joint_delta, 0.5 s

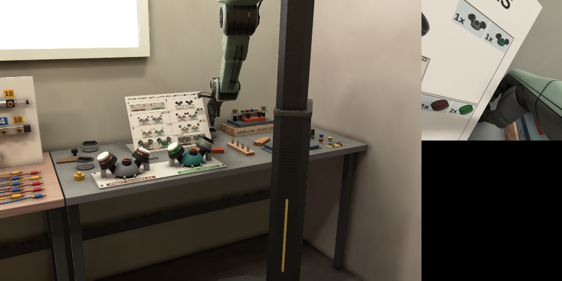R joints 70 41 51 0 -56 0, 355 -707 74, 0 1 -100, 34 -94 -1, 13, tips 20 34 149, 21 79 150, 8 52 89, -14 48 80. Torso joints 705. Base. Camera -171 1336 568, 24 -93 -27, -97 -25 0

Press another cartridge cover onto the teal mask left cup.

R486498464482543529499t500500500i500500500m500500500r500500500 B500500500
